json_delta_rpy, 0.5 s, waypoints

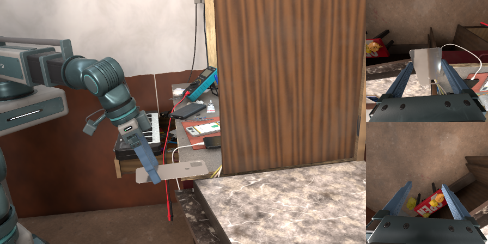R 793 -170 31, 0 0 -100, 0 100 0, 80. L 638 216 45, 23 25 -94, -76 65 -1, 74. Camera 1184 -248 413, -65 68 -34, 74 67 -8

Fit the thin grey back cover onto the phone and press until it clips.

{"right": {"position": {"x": 0.1, "y": 0.0, "z": -0.1}, "rotation": {"roll": 0.0, "pitch": -0.1, "yaw": 0.0}}, "left": {"position": {"x": -92.2, "y": 136.2, "z": 0.1}, "rotation": {"roll": 0.3, "pitch": 0.6, "yaw": 5.6}, "grip": 0.88}}
